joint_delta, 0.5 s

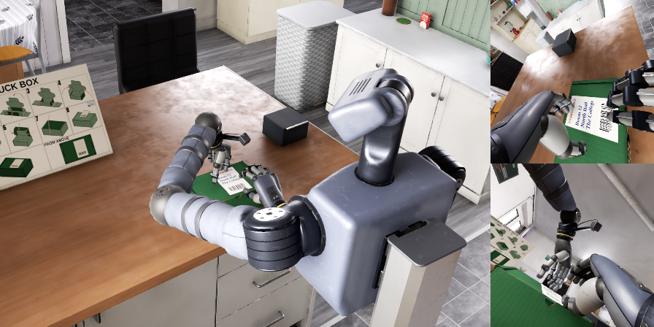R joints 8 14 -50 107 -84 -50 88, 536 -29 1056, 92 2 -39, 39 1 92, 30, tips 15 23 124, 21 68 125, 4 68 125, -13 68 121, -27 71 110. L joints 69 15 -67 70 65 -69 0, 628 1 1041, -8 10 -99, -65 75 13, 67, tips 15 -6 124, 21 -88 125, 5 -87 125, -12 -87 121, -28 -90 109. Torso joints 818. Base. Camera -651 804 2129, 67 -47 -57, -54 -84 6

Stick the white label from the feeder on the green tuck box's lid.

R447581521634548492448498t500502500i500500500m500500500r500500500l499499500 L505496500494504490500503t500500500i500501500m498493501r500500500l500500500 B500500500
